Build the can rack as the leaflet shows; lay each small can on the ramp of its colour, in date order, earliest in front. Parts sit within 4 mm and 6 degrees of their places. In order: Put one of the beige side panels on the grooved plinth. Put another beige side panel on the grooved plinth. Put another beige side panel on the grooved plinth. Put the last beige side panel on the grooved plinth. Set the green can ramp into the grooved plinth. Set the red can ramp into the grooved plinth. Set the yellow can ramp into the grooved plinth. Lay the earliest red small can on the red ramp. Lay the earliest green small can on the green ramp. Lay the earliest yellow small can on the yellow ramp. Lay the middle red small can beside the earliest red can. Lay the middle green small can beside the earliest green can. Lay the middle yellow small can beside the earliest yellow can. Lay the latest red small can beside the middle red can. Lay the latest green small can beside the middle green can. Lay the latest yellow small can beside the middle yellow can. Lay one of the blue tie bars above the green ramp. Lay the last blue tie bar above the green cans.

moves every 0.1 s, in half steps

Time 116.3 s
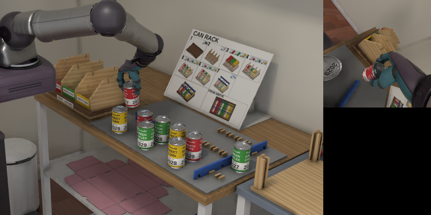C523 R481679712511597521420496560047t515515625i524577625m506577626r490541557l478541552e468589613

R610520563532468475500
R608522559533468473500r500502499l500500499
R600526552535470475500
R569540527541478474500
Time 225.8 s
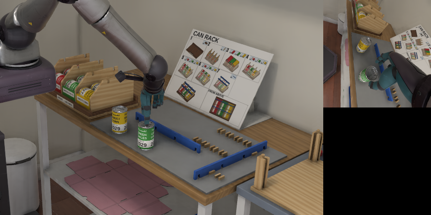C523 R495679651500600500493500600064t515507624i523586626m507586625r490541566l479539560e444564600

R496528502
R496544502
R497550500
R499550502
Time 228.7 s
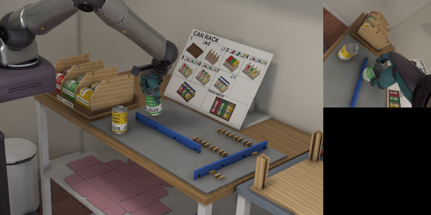C523 R499674686516597519446493584047t515515624i524578625m506578625r490542556l478541551e457572608

R513520630518446476500
R512520627515446476500
R512522627515446476500
R511526623518448476500
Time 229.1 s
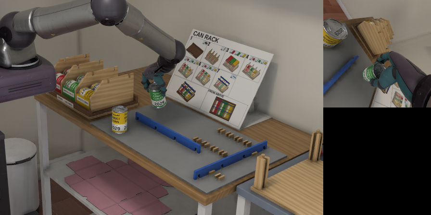C523 R502678709520592534421495561047t515515624i524578625m507578625r490542556l478541551e469583619

R508532607522452474500
R502550565529466475500
R493564520534482479500
R484562481520494489500
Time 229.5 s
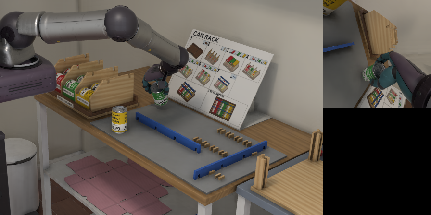C523 R504686723523582553409499541047t515515624i524578625m507578625r490542556l478541551e475598625

R480548465503500497500
R480538462482500506500
R482538463470500514500
R487542473460500519500
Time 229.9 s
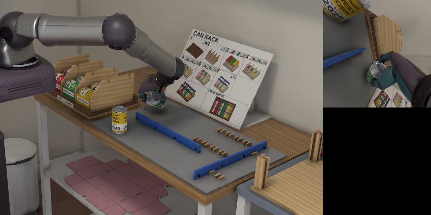C523 R500693717522584550408500540047t514515624i523577625m506578625r490542556l478541551e474600623

R492536482456500520500
R497522492449500522500
R499510502442500524500
R502498507437500525500
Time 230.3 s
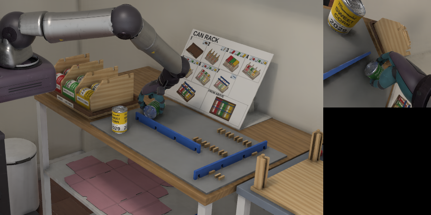C523 R499699714509597524408499540048t514514624i523577625m507578625r490542556l478541551e478596638

R502496510437500525500
R502496510446500522500t503519497i500492499m499491499r499501500l500501499
R501496508459500517500
R500498506474500509500
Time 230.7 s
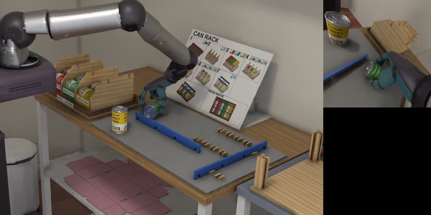C523 R499699714495600491408499540049t515514624i524578625m506578625r490543556l478542551e480597658

R499498502
hold
hold
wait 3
R500500497
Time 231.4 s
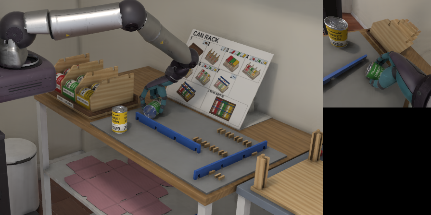C523 R499699714494599486408500540048t515514624i524578625m506578625r490543556l478542551e479598662

hold
hold
R497500497
hold
hold
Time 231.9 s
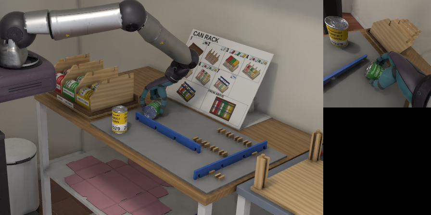C523 R499699714494599486408500540048t515514624i524578625m506578625r490543556l478542551e480598662

R498480499t502523496i499490499m500489498
R498460499t502530493i499486497m500486496
R498428499t503531493m500485496
R497404500i499485498
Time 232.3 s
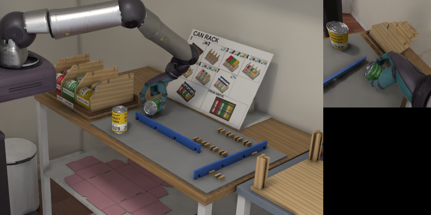C523 R499694714494599486408500540048t515515624i524578625m506578626r490543556l478542551e479594661

R497384500
R495374503
R487374512502492501500t503531492
R473382525503484503500
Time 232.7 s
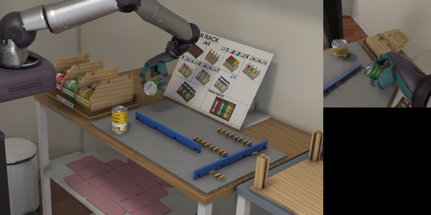C523 R499673715494599486408500539048t515515624i524578626m507578626r490543556l478542551e475581658

R450402546503470505500
R432428563505458507500
R417458579506448505500
R411482585508442507500
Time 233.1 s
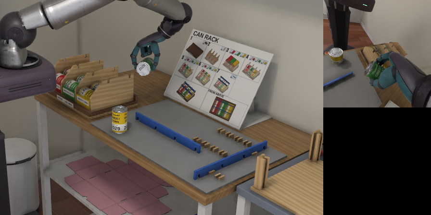C523 R489660724494599487402497518048t515515624i524578626m507578626r490543556l478542551e472574665

R407496589508440507500
R407502589508440507500
R406502588508442507500
R407502586508442507500
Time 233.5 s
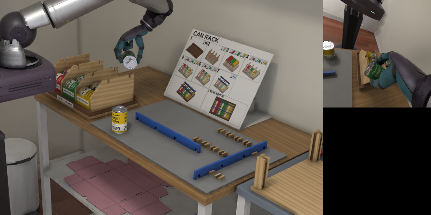C523 R473660740495599490402493482048t515515624i524578626m507578626r490543556l478542551e470577680

R407502586509442505500
R409502588509442505500
R413502583509444505500
R420504574508450507500
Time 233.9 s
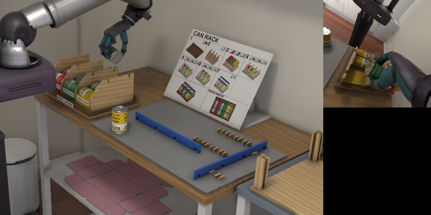C523 R458660756494600493415491449048t515515624i524578626m507578626r490543556l478542551e464581697

R443512554506464505500
R465518531503478503500
R485518511
R494508500
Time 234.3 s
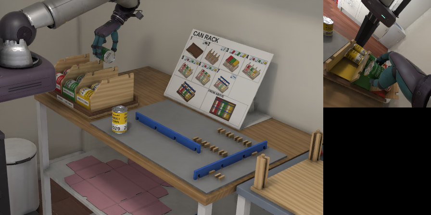C523 R450663764493600494425491435048t515515624i524578626m507578626r490543556l478542551e459585706

hold
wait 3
R501496496
hold
hold
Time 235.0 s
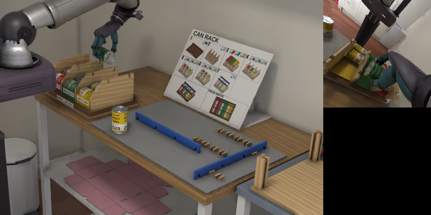C523 R450664763493600494425491435048t515515624i524578626m507578626r490543556l478542551e459585706

hold
R500514497500498500500
R498534499498496499500
R497558497
R498570499
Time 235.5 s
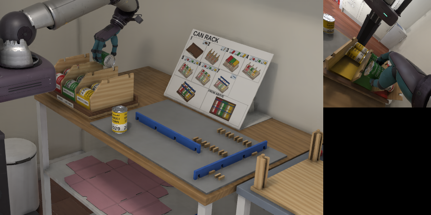C523 R450669764494600493426491434048t515515624i524578626m507578626r490543556l478542551e459588707

R498576496
R500576497
R500564497
R500550497
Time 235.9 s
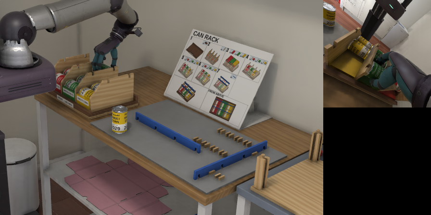C523 R450682763494600493426491434048t515515624i524578626m507578626r490543556l478542551e459596710

R500536497
R500528497
R500516497
hold
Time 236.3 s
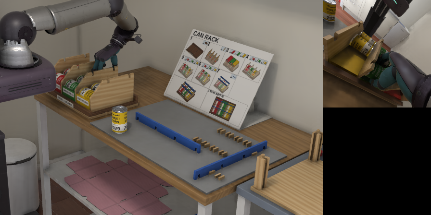C523 R450688763494600493426491434048t515515624i524578626m507578626r490543556l478542551e459600711

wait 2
R500498497t501516498i499492499m500492498
R500496497t501500500i500499500m500499500
Rt500498500i500502500m500502500
R500494497t500496500i500504500m500504500
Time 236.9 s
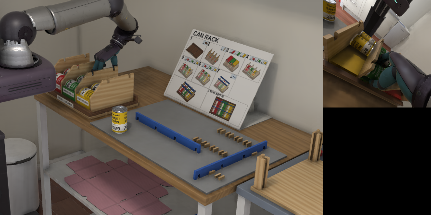C523 R450688763494600493426491434051t516513624i524579626m507579626r490543556l478542551e459600711

R497486495t500492500i500509500m500509500r500499502l500499501
R494478492t500493500r500500504l501497503
R489472488t500497500i500503500m500503500r500499504l500498504e508484488
R488470487m500500499r501497504l501499506
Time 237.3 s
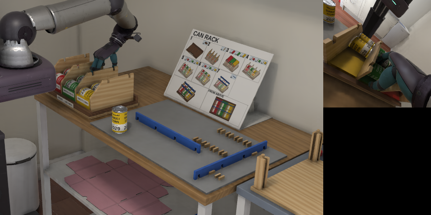C523 R449685763494600493426491433066t515506624i524587626m507587626r490542560l478540553e459597710

R491452489r500498504
R495432490t500501500r500498504l501500504
R498406487500506500500r500500502
R504394477500516500500r500500502
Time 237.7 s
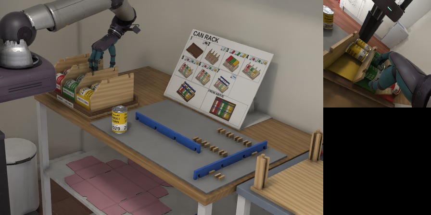C523 R448675761494600493425491434064t515507624i524586626m507586625r490539564l479540559e460590706

R515412449500538497500l500500501
R521444423500558497500r500500502
R527476404500572497500
R526492399500578497500
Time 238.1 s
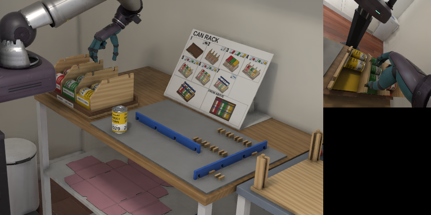C523 R451663751495600495409493458064t515507624i524586626m507586625r490540566l479540559e465577690

R526498399500580497500
R526498399500580497500
R526498399500580497500
R526498399500580497500
